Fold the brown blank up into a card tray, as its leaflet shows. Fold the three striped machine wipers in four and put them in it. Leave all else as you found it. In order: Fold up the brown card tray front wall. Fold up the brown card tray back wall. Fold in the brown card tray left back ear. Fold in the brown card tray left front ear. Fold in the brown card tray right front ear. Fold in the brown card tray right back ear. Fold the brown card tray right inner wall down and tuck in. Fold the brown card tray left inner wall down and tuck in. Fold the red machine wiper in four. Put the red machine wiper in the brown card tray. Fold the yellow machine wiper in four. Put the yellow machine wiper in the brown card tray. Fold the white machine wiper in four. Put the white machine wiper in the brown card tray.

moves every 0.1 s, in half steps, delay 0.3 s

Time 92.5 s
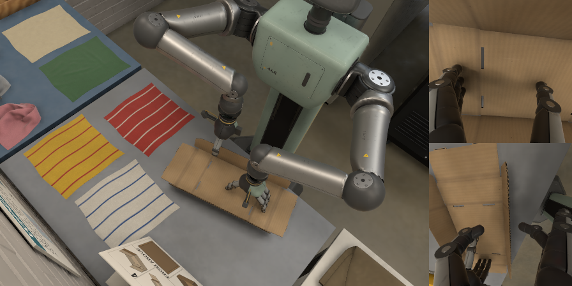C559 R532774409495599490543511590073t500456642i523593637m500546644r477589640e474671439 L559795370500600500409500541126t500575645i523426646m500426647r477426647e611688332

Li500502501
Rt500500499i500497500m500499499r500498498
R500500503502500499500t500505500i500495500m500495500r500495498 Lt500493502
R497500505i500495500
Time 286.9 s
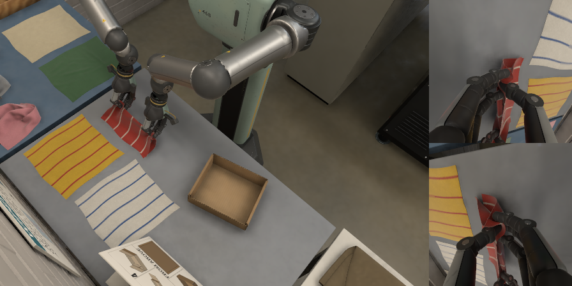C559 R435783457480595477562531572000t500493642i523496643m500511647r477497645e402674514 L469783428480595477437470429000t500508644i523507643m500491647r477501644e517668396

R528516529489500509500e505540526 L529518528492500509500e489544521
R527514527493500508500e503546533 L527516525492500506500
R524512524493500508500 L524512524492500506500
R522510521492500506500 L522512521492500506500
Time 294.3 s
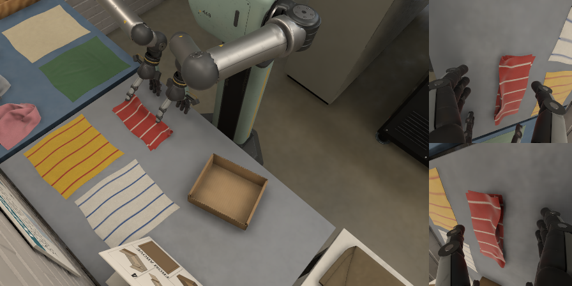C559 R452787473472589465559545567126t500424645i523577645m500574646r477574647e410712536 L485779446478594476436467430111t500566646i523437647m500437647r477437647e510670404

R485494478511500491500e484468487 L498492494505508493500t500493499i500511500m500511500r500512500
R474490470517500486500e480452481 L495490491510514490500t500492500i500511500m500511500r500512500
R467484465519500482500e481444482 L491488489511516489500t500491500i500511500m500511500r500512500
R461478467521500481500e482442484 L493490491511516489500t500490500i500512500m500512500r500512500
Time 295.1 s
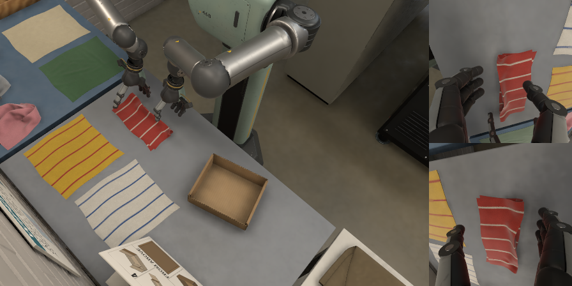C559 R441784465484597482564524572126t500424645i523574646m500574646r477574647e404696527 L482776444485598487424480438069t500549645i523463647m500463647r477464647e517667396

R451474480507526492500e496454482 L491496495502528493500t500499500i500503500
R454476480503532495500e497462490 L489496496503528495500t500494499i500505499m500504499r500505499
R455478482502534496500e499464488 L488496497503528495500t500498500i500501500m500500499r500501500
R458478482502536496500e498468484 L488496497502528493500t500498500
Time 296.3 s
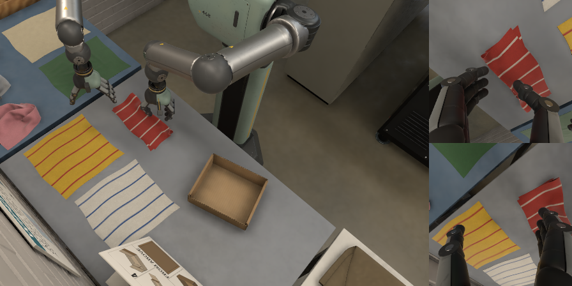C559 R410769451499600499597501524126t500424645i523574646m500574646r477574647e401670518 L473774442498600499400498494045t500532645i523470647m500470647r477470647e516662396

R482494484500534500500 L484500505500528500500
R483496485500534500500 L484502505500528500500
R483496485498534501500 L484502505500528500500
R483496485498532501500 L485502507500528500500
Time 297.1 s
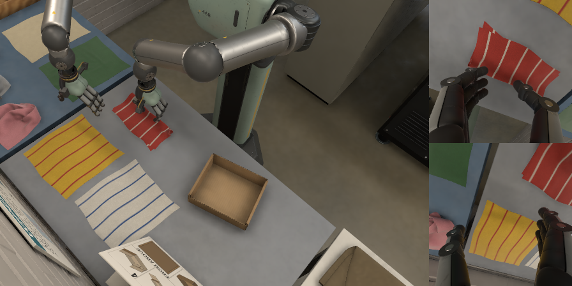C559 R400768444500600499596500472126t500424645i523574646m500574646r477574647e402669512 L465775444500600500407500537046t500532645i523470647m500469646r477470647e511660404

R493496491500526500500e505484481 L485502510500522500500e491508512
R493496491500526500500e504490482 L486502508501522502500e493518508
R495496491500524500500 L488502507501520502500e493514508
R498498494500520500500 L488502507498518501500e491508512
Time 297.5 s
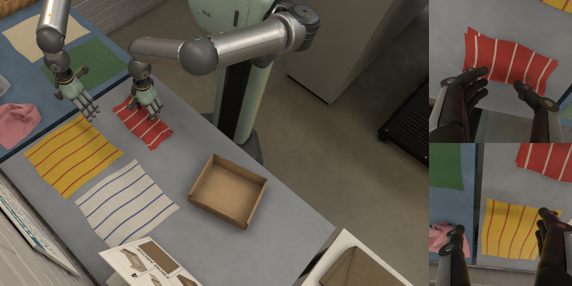C559 R397768441500600500587500450126t500424645i523574646m500574646r477574647e402669509 L461776446501600500416501554046t500532645i523470647m500469646r477470647e508660408

R500498497500512500500
L499500506500504500500
L503498500
hold
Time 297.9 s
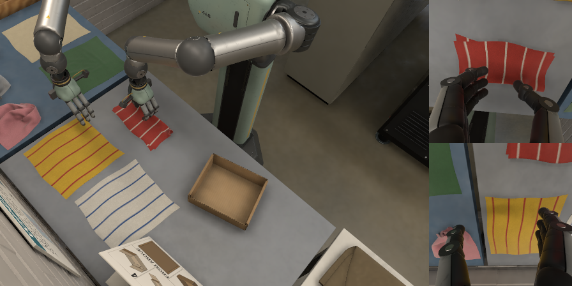C559 R396768439500600500577500436126t500424645i523574646m500574646r477574647e403668507 L457777447500600500425500566046t500532645i523470647m500469646r477470647e507662410

R503498500
hold
L500506500
L498518497e499530496
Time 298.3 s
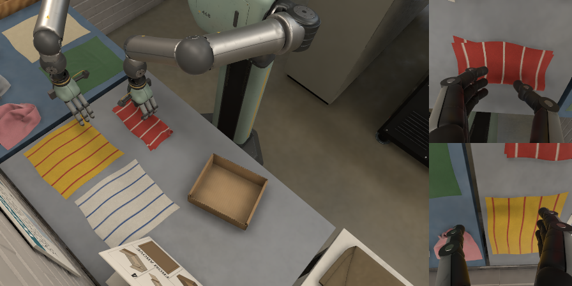C559 R396768439500600500576500435126t500424645i523574646m500574646r477574647e403668507 L457777448500600500426500568046t500532645i523470647m500469646r477470647e506662410

L495530494500498500500e498546497
L495536494e496548495
Re502500493 L496540495500498503500e499550498
L500540497e499548498
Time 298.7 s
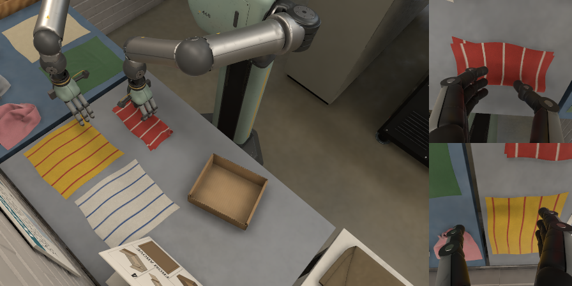C559 R395768439500600500576500435126t500424645i523574646m500574646r477574647e403668507 L456779447500600500426500568046t500532645i523470647m500469646r477470647e506665410

L500538497e501542502
L502534499e500544503
L503526500e501538502
Le501518502
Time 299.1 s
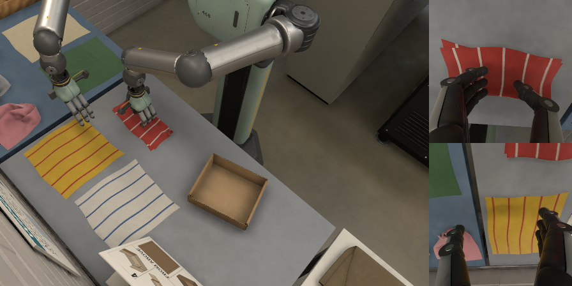C559 R395768439500600500576500435126t500424645i523574646m500574646r477574647e403668507 L455787446500600500425500566046t500532645i523470647m500469646r477470647e506675409

L503500500500500500500
hold
hold
L503498500
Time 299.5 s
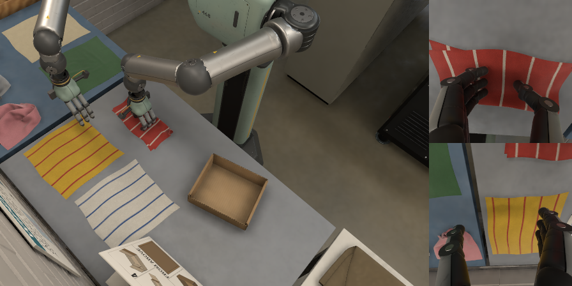C559 R395768439500600500576500435126t500424645i523574646m500574646r477574647e403668507 L455793446500600500425500566046t500532645i523470647m500469646r477470647e507682409

L503502500
L503504500
L503504500
L503504500
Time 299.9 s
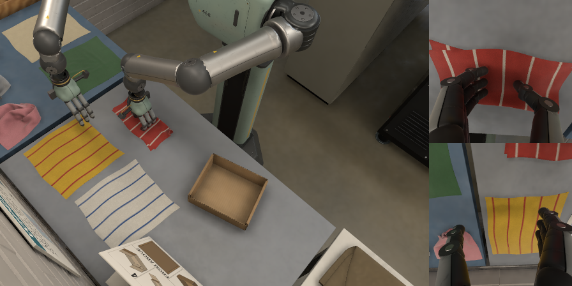C559 R395768439500600500576500435126t500424645i523574646m500574646r477574647e403668507 L455793446500600500425500566046t500532645i523470647m500469646r477470647e507682410

L503504500
L503502500
hold
hold
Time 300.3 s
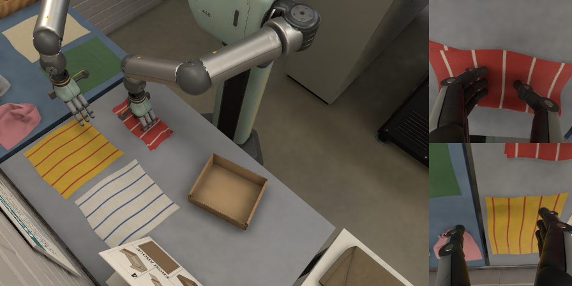C559 R395768439500600500576500435126t500424645i523574646m500574646r477574647e403668507 L455794446500600500425500566046t500532645i523470647m500469646r477470647e506682410

Lt500496500i500504500m500503500r500503500
L503502500t500495500i500505500m500505500r500505500
L503504500t500495500i500505500
Lt500495500i500505500m500505500r500505500
Lt500495500i500505500m500505500r500505500
Lt500495500i500505500r500505500
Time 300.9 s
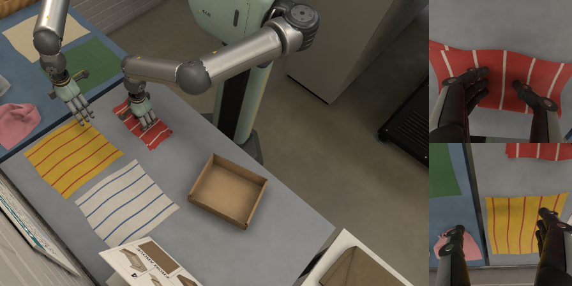C559 R395768439500600500576500435126t500424645i523574646m500574646r477574647e403668507 L454794446500600500425500566040t500530645i523473647m500472646r477472646e506683410

Lt500495500i500505500m500505500r500505500
Lt500495500i500505500m500504500r500504500
Lt500495500i500505500m500504500r500504500
Lt500495500i500505500m500504500r500504500
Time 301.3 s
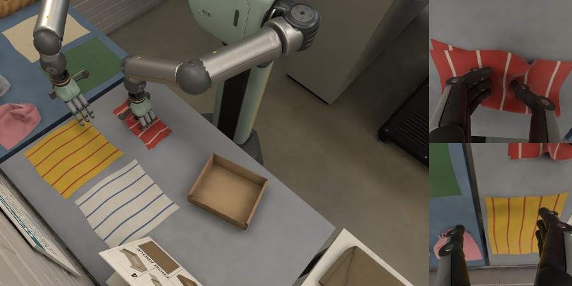C559 R395768439500600500576500435126t500424645i523574646m500574646r477574647e403668507 L454795446500600500425500566031t500525645i523478647m500477646r477477646e506683410

Lt500495500i500505500m500504500r500504500
Lt500495500i500505500m500504500r500504500
Lt500495500i500505500m500504500r500504500
Lt500495500i500505500m500505500r500504500
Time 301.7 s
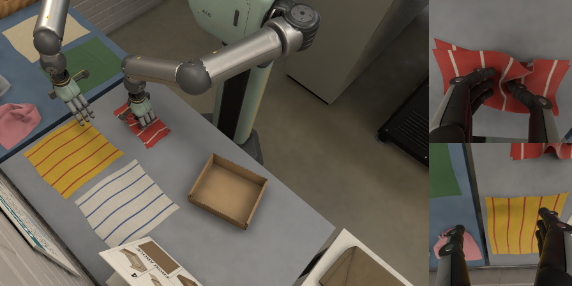C559 R396768439500600500576500435126t500424645i523574646m500574646r477574647e403668507 L454795446499600500425500566023t500521645i523482646m500481646r477481646e506683410

Lt500495500i500505500r500504500
Lt500495500i500505500m500504500r500504500
Lt500495500i500505500m500504500r500504500
Lt500496500i500505500m500504500r500504500
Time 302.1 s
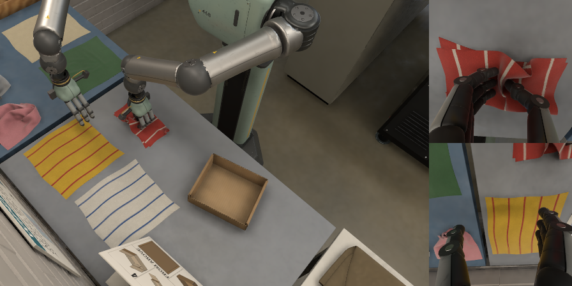C559 R396768439500600500576500435126t500424645i523574646m500574646r477574647e403668507 L454794446499600500425499566013t500516645i523488646m500486646r477486646e506683410

Lt500496500i500505500m500504500r500504500
L504506499t500495500i500505500m500505500r500504500
Lt500499500i500505500m500505500r500504500
L504506499i500505500m500506500r500504501
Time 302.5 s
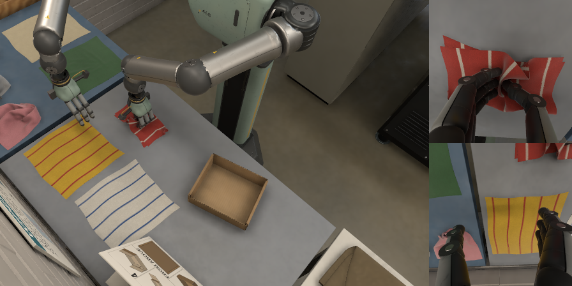C559 R396768439500600500576500435126t500424645i523574646m500574646r477574647e403668507 L454794446499600500425499566005t500512645i523494647m500490647r477490646e506683410

Lt500500499m500502499r500505500
L503498500r500505500
L501492502r500506499
L501486502t500495498i500503499m500504499r500502499
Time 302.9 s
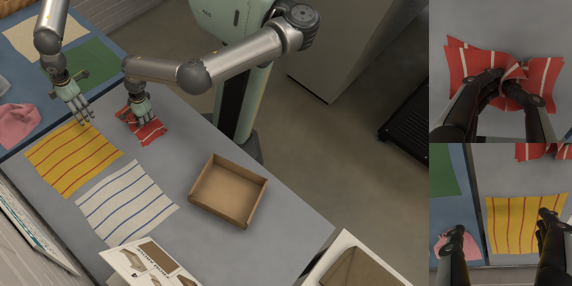C559 R396768439500600500576500435126t500424645i523574646m500574646r477574647e403668507 L455794446499600500425499566003t500513646i523498647m500492648r477493647e507683410

L504476502t500489496i500505497m500507498r500503498
L506468501t500484493i500508496m500510497r500505497
L503468500t500484493i500508496m500510496r500506497
L503470500m500511495
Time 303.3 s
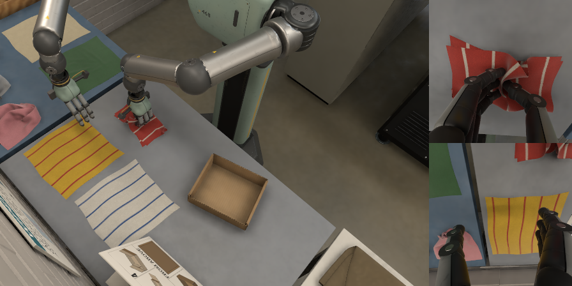C559 R395768439500600500576500435126t500424645i523574646m500574646r477574647e403668507 L454792446500600500425500566003t500513645i523500647m500492647r477498646e506682410

L502472499499502498500t500485493m500512495
L503476500
hold
hold
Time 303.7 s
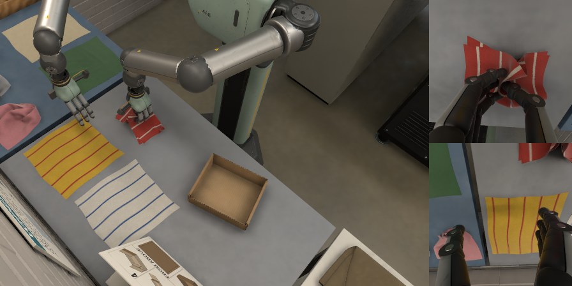C559 R395768439500600500576500435126t500424645i523574646m500574646r477574647e403668507 L455786446500600500425500566002t500511645i523502646m500491648r477502644e507678408

hold
hold
L503484500
L503468500
L503460500
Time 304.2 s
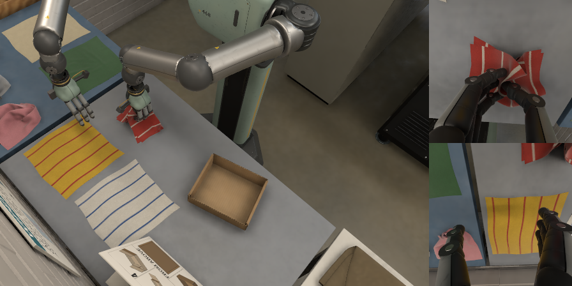C559 R395768439500600500576500435126t500424645i523574646m500574646r477574647e403668507 L455784446500600500426500567002t500511645i523502646m500491648r477503644e507676408

L503456500
L503454500
L503452500500498500500
L503450500
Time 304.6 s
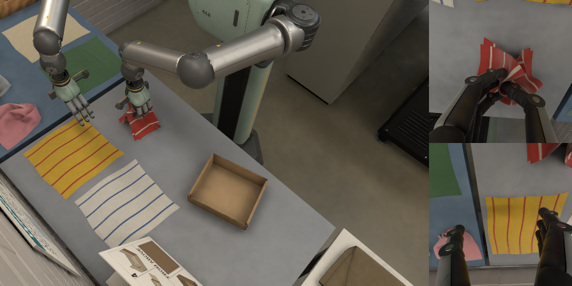C559 R395768439500600500576500435126t500424645i523574646m500574646r477574647e403668507 L455777446500600500426500567002t500511645i523502646m500491648r477503644e507672407

L503450500
L503454500
L503454500
L506460501e504466502
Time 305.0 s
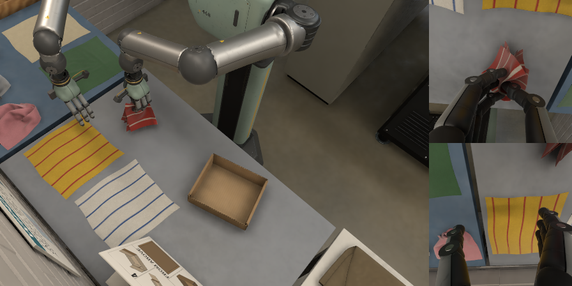C559 R395768439500600500576500435126t500424645i523574646m500574646r477574647e403668507 L455767446500600499425500566002t500511645i523502646m500491648r477503643e509666406

L503464500503500500500e505458503
L503480500e502470506
L503492500500500500500e500492503
hold
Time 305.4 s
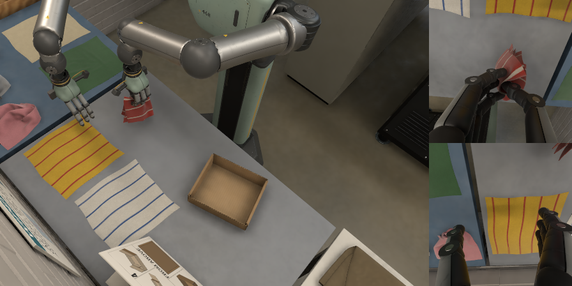C559 R395768439500600500576500435126t500424645i523574646m500574646r477574647e403668507 L455758446500600500425500567002t500511645i523502646m500491648r477503643e510660405

hold
hold
hold
hold
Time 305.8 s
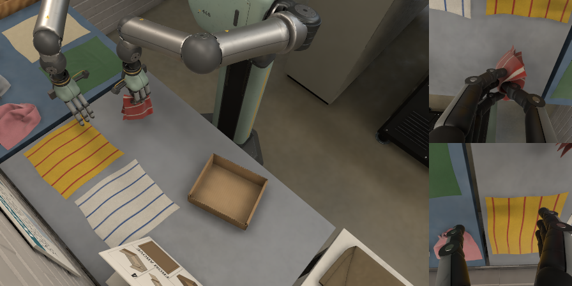C559 R395768439500600500576500435126t500424645i523574646m500574646r477574647e403667507 L455757446500600500425500566002t500511645i523502646m500491648r477503643e510656406

hold
hold
hold
hold
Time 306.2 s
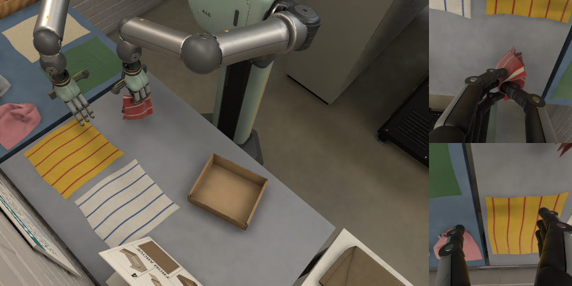C559 R395768439500600500576500435126t500424645i523574646m500574646r477574647e403668507 L455757446500600500425500566002t500511645i523502646m500491648r477503643e510656406

hold
hold
hold
hold
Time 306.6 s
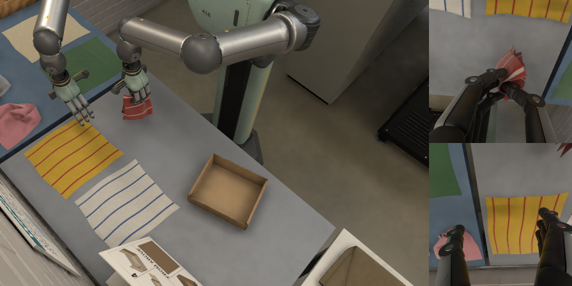C559 R395768439500600500576500435126t500424645i523574646m500574646r477574647e403668507 L455757446500600500425500566002t500511645i523502646m500491648r477503643e510656406

hold
hold
L509496495500488500500
L516496488500474500500
L519496485501468502500
